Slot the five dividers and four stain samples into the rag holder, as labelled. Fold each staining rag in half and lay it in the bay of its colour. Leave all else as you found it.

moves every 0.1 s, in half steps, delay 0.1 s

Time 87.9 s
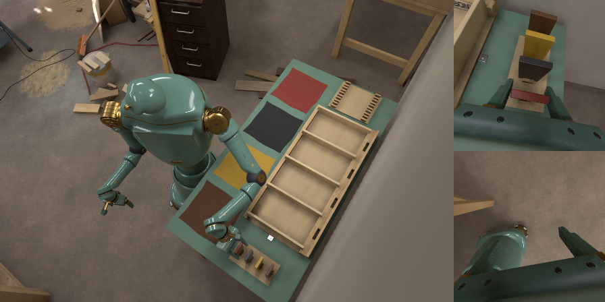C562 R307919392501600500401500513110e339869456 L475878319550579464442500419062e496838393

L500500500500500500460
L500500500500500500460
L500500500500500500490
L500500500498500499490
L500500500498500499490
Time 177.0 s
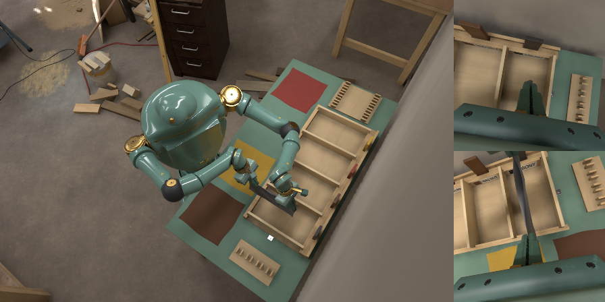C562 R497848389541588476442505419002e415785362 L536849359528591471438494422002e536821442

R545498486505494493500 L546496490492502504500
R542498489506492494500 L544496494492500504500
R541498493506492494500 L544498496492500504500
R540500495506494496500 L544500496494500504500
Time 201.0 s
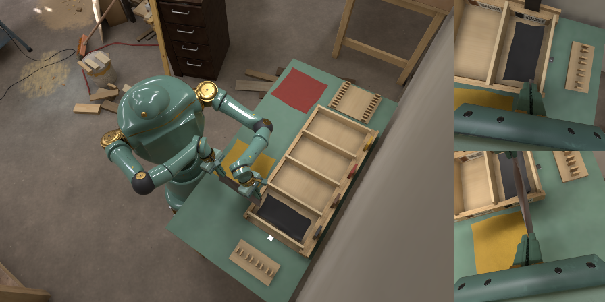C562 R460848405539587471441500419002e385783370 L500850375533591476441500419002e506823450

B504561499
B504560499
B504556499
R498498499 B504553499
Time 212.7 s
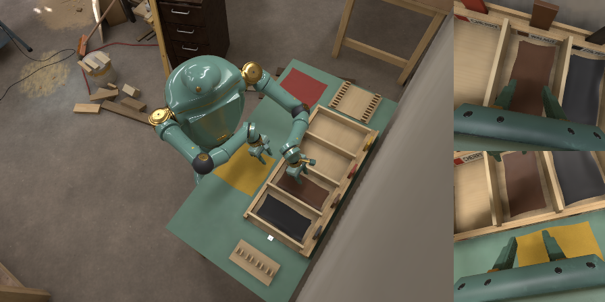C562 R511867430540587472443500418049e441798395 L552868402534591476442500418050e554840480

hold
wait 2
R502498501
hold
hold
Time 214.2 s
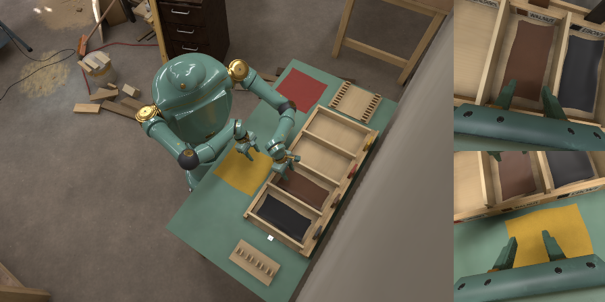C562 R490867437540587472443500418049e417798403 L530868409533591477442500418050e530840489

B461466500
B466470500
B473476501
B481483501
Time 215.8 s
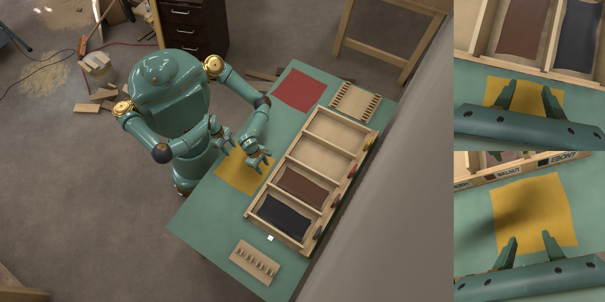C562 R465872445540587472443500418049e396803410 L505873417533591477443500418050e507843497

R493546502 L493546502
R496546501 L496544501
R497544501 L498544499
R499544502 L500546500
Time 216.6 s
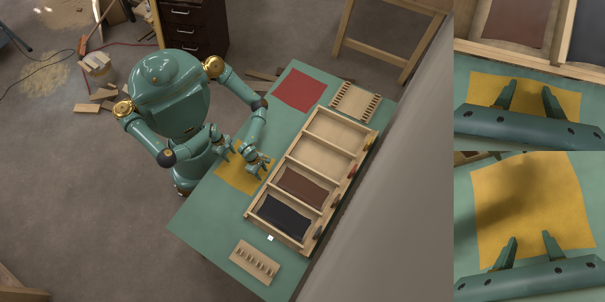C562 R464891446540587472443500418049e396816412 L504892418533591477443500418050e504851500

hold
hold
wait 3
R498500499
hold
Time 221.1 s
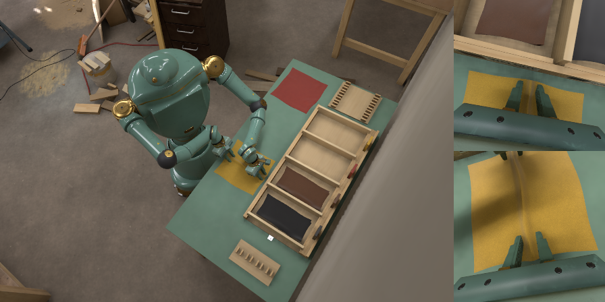C562 R464894445541587472443500418023e396818412 L504895417534591476443500418024e503852500

R502506501502500501497 L502504501500498500497
hold
L500506500502500501497
R499504502
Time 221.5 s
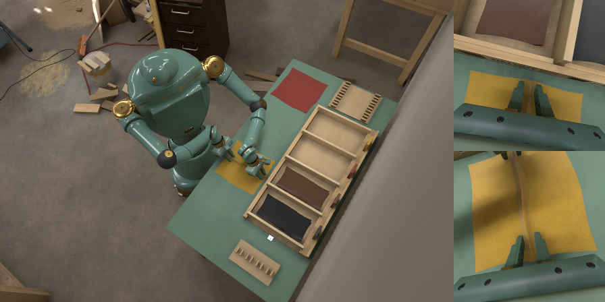C562 R464894445540587472443500418021e396818412 L504895417534591476443500418019e503852500

R499504502500500500494 L502506501500500500497
R502506501
L502506501500500500497
hold
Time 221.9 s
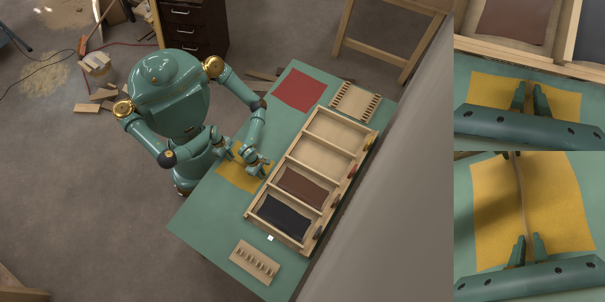C562 R464894445540587472443500418015e396818412 L504895417534591476443500418014e503852500

R500504500502500501495 L502506501502500501497
hold
L502506501500500500497
R502506501
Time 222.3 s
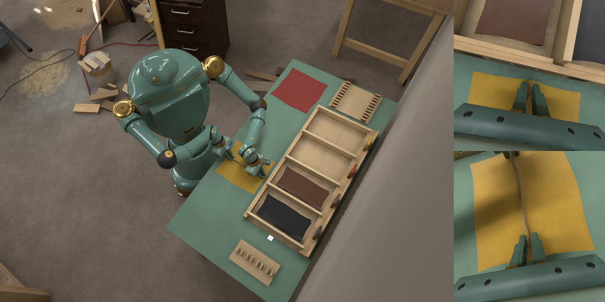C562 R464894445540587472443500418010e396818412 L504895417534591476443500418007e503852500

R502506501500500500497 L500504500500500500497
hold
R499504502 L502506501502500501505
hold
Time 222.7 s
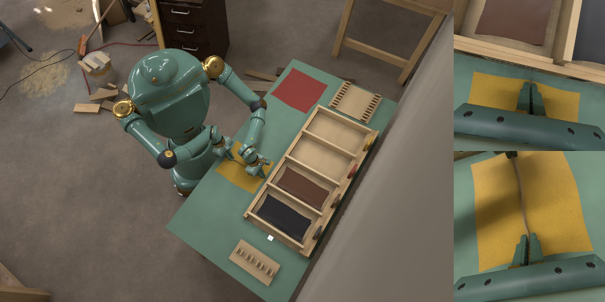C562 R464894445540587472443500418005e396818412 L504895417534591476443500418003e503852500

R500506500500500500495 L502506501500500500495
hold
R500506500
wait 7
R500500500 L500500500
R500494500 L500494500
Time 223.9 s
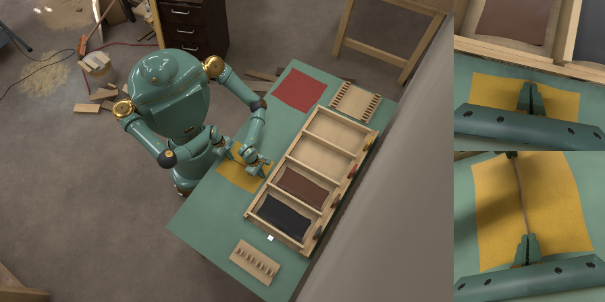C562 R464894445541587472443500418002e396818412 L504895417534591476443500418002e503852500

R500484500 L499482502
R499474502 L499472502
R499466502 L499466502
R500464500 L500466500
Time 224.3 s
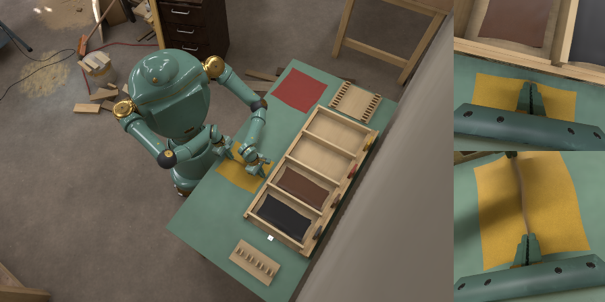C562 R465891445540587472443500418002e396816411 L504892417534591476443500418002e504851500

R500462500 L500464500
R500462500 L500462500
R499464502 L499462502
R499464502 L497462501
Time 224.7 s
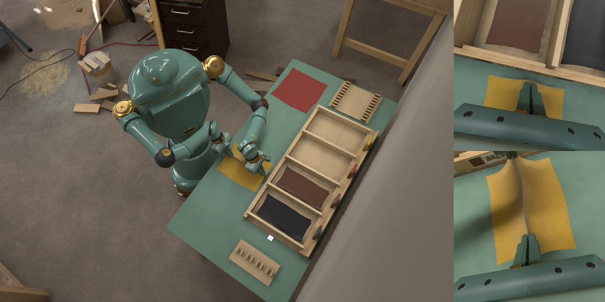C562 R464882445540587472443500418002e396809410 L504883417534591476443500418002e505848498

R500462500 L500462500
R500462500 L500464500
R498462499 L500462500
R498464499 L497462501
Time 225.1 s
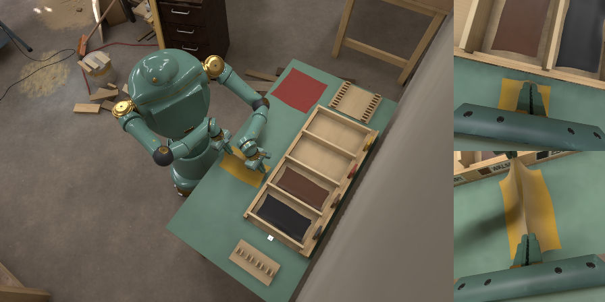C562 R465875445540587472443500418002e395805410 L504876417534591476443500418002e506845497

R500462500 L497462501
R499462502 L499462502
R499462502 L500462500
R500464500 L500462500
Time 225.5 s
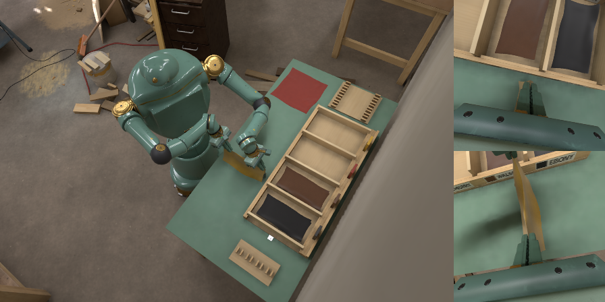C562 R464866445540587472443500418002e394797409 L504867417534591476443500418002e508840495

R500464500 L498464499
R499462502 L499464502
R499462502 L499462502
R499462502 L499462502
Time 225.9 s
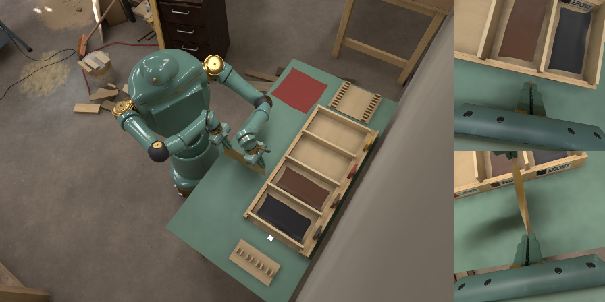C562 R464858445540587472443500418002e393792409 L504859417534591476443500418002e510835493

R500464500 L499462502
R500462500 L500462500
R498466499 L498466499e512462496
R498472499 L497472501e513462498
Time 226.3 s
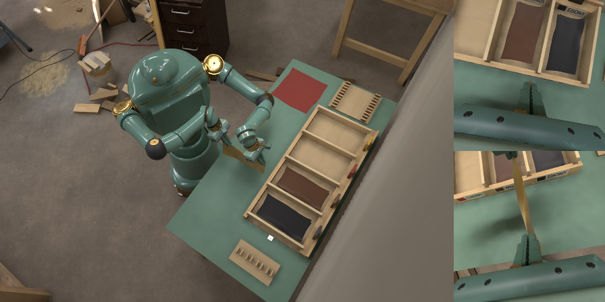C562 R464851445540587472443500418002e392788410 L504852417534591476443500418002e511830492

R499478502 L499478502
R499484502 L500484500
L500492500
R500498500
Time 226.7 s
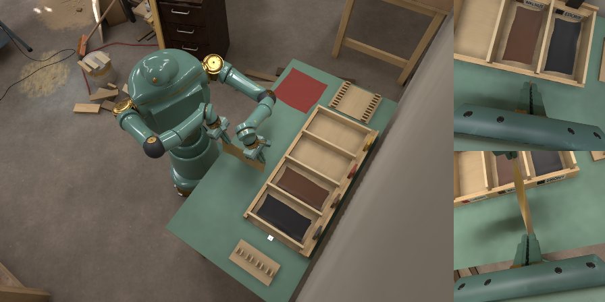C562 R464846445540587472443500418002e391784410 L504847417534591477443500418002e513824491

hold
L499498502
R499498502
hold
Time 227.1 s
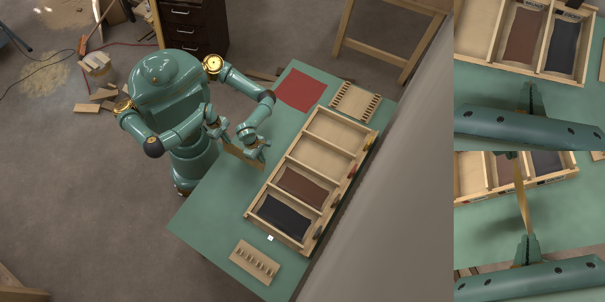C562 R464846445540587472443500418002e392785410 L504847417534591477443500418002e513824491

hold
hold
hold
hold
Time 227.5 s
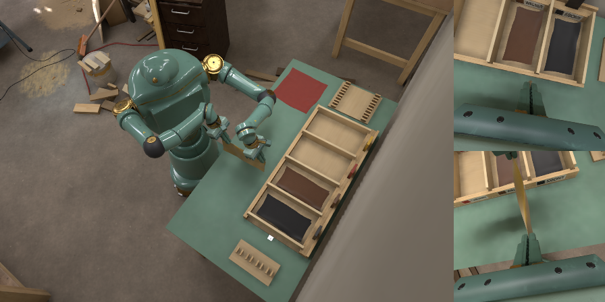C562 R464846445540587472443500418002e392784410 L504847417534591477443500418002e513824491

hold
hold
hold
hold
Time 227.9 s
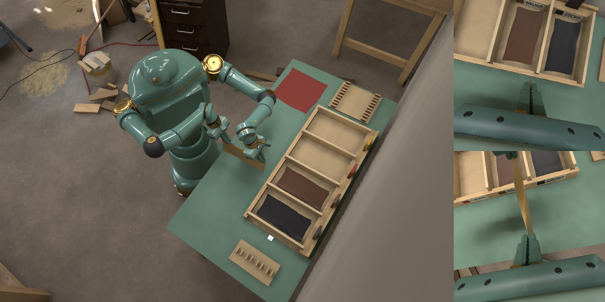C562 R464846445540587472443500418002e392784410 L504847417534591477443500418002e513824491

hold
hold
hold
hold
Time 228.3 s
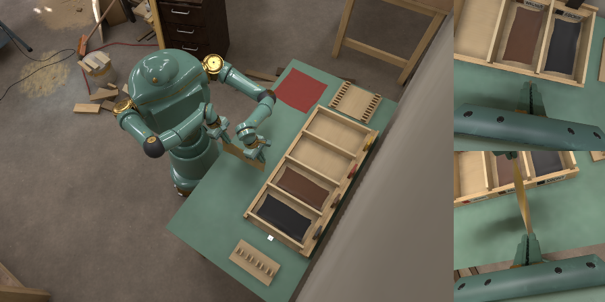C562 R464846445540587472443500418002e392784410 L504847417534591477443500418002e513824491

hold
B500502500
B500508500
B500516501
B501523502
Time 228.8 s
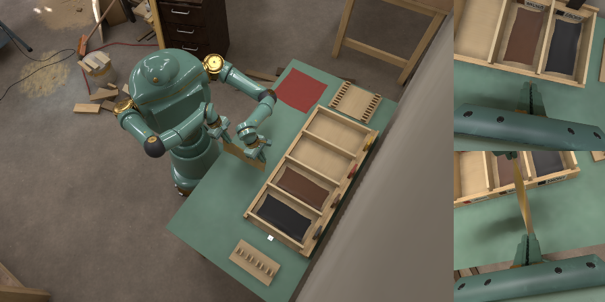C562 R466846446540587472443500418002e393784411 L506847418534591477443501418002e514824492

L503500503499500502500 B502529502
B502535502
B501541502
B501547503
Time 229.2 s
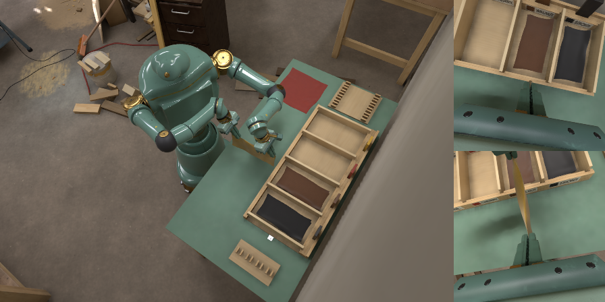C562 R479846453540587473444500417002e404784417 L519847425534591477443500418002e525824499

B502551503
B503554503
B503558504
B502560504
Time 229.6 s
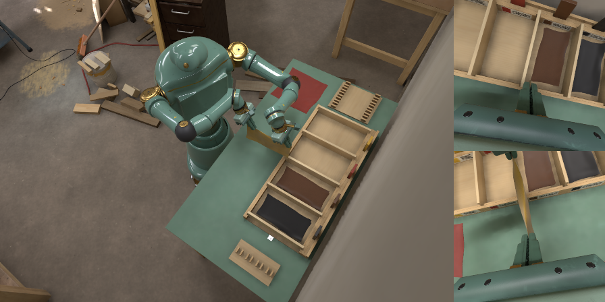C562 R502846466541587473445500417002e430784430 L542847439534591477444500417002e550824514

B502561504
B502561504
B502560504
B503559503
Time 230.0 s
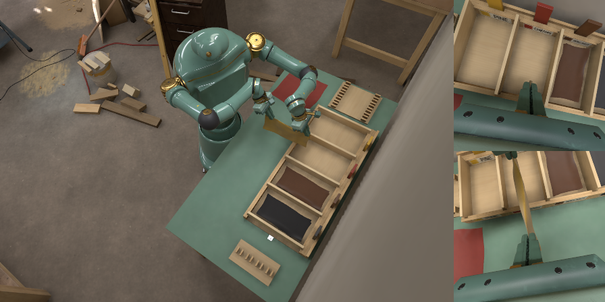C562 R526846481541587473445500416002e454784443 L566847454534591478445500416002e573824528

B503557503
B502553503
B502549503
B502545503
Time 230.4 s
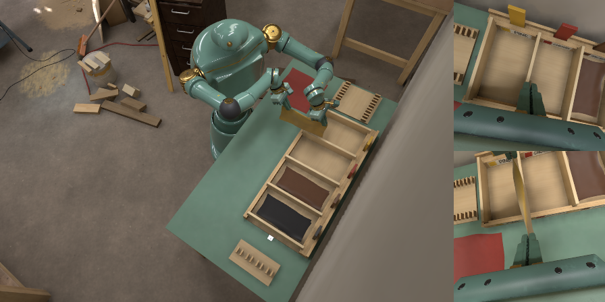C562 R546846493541587474446500416002e475784455 L587847467535591478446500416002e593824541

B501539503
B501533502
B501527501
B501520501
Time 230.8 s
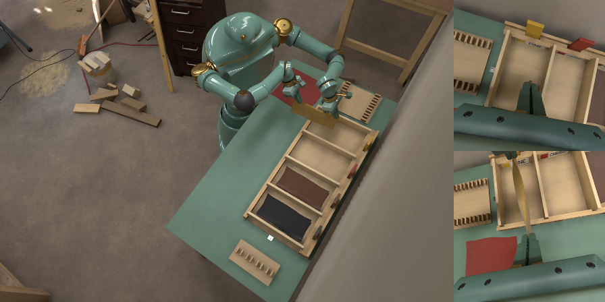C562 R558846501541587474447500415002e486784461 L600847474535591478446500416002e604824548

B501513501
hold
hold
hold
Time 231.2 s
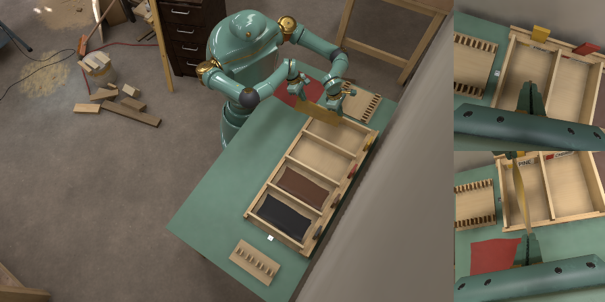C562 R563846503541587474447500415002e491784464 L604847477535591478447500415002e609824551

hold
hold
R508500496 L508498496
R515498493503500499500 L516498491497502501500
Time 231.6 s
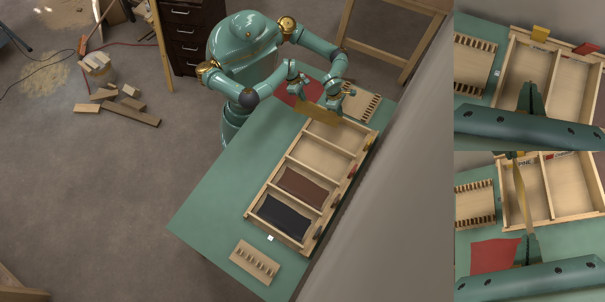C562 R563846502541587474447500415002e491785464 L604847476535591478447500415002e609824551

R527500488503500497500 L526500486497504503500
R537500485503498497500 L535502485495504502500
R546500484506498496500 L543500481493506502500
R550500485506498496500 L547500480492506504500
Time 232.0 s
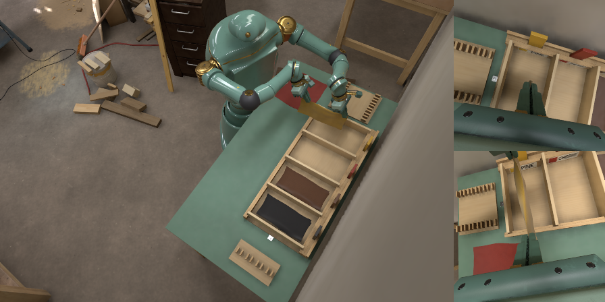C562 R569846500543587477447503415002e492787464 L610847473532591475444497417002e608826551

R551500486506498496500 L548500483492506504500
R550502490506498494500 L549500487492506504500
R549502492506498494500 L548502489492506504500
R549504494506498496500 L546502490492506504500
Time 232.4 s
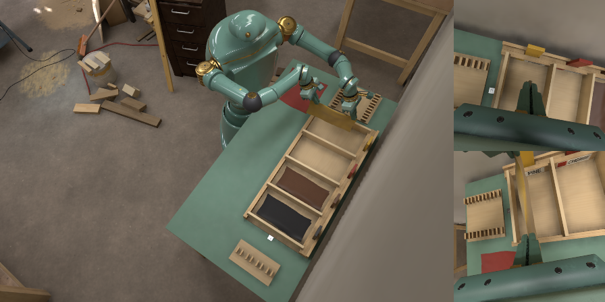C562 R580847497545587481449509415002e495793465 L621848470528591469441491420002e608829552

R546504497506498496500 L542502494492506504500
R547504499506498494500 L544504496492506504500
R548508502505498493500 L544510501495504502500
R547516506504498495500 L546516503497502501500
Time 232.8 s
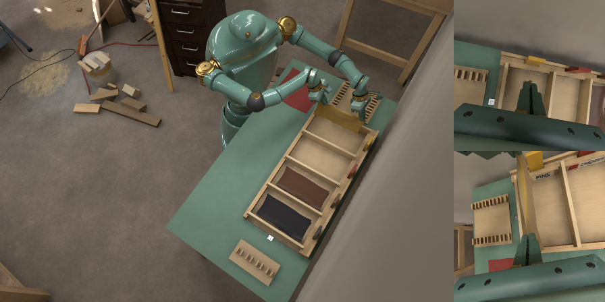C562 R592848496548586486450515415002e501799470 L632850468523590464438485423002e608829553

R539524509504498495500 L539524509
R529530514504498495500 L531530513498500499500
R518534515 L518532515
R511534512 L509532511
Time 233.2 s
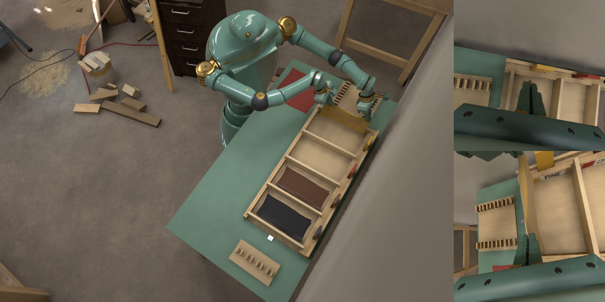C562 R599855499550586489451518414002e504805475 L639856471523590463438484424002e609832556

R506528508 L504528508
R501520504 L502522505
R499510504
L499502502
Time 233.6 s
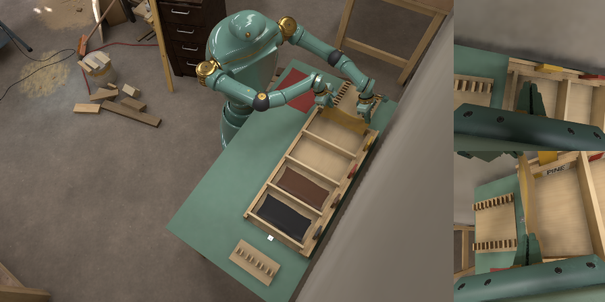C562 R599860500551585489451518414002e505808476 L639861471523590463437484424002e609834558

R499500502
hold
hold
hold
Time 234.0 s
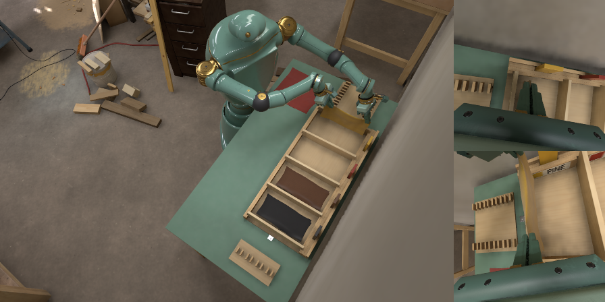C562 R600860500551586489452518414002e505808476 L639861472523590463438484424002e609834558

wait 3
R497504501 L498504499
R498508499 L498508499
R497514497 L496514499
R496518494 L495518496
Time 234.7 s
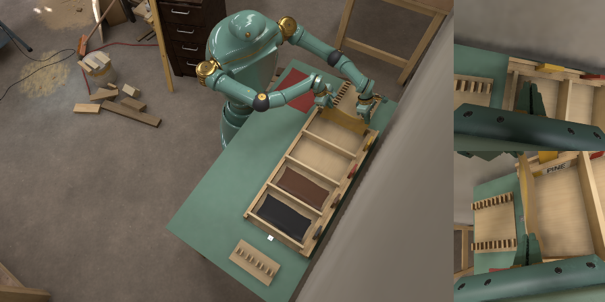C562 R599862499551586489451518414002e505809476 L639863471523590463438484424002e608835558

R491520490499500502500 L491520489
R486518485497502501500 L485518482
R484516480497502503500 L484516480
R484518480497502503500 L484516480
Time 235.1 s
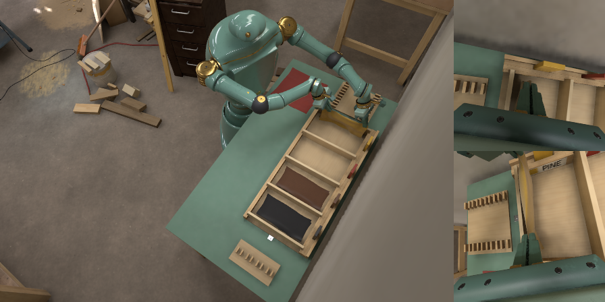C562 R597866496549586487450516415002e503811474 L637867468523590463437484424002e606837556

R484518480497502503500 L484516480
R484518480497502503500 L484516480
R484516480497502503500 L484516480501500498500
R486518480495504502500 L484518480
